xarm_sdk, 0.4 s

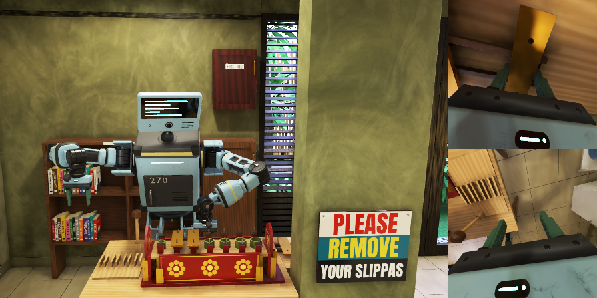R 480 -368 1013, 0 0 -100, 0 -100 0, 70. L 396 195 764, 0 0 -100, -5 -100 0, 50. Base. Camera 2189 156 1538, -98 7 -17, 7 100 1
right.set_servo_cartesian([480.1, -367.9, 1012.8, 179.9, 0.0, -0.3])
right.set_gripper_position(539)
left.set_servo_cartesian([395.9, 195.4, 763.8, 180.0, 0.1, -3.1])
left.set_gripper_position(384)
base.move(0.0, 0.0, 0.0)

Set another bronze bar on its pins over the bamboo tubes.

left.set_servo_cartesian([396.3, 195.2, 782.3, 180.0, 0.0, -3.0])
left.set_gripper_position(292)
base.move(0.1, 0.2, 0.0)
